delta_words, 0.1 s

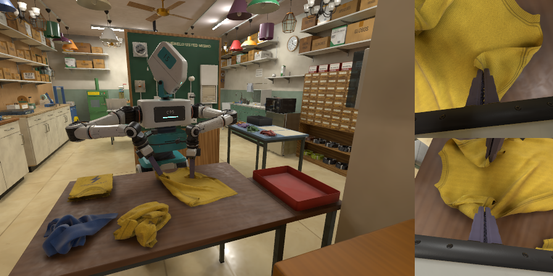R -245 424 983, 39 90 19, 49 -2 -87, 3. L -84 481 1071, -2 100 1, 7 0 100, 3. Base. Camera 1306, 0 24 97, 100 0 0

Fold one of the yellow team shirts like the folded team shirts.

R right 0 close 3 L right 9 up 19 away 4 tipleft 2 close 3
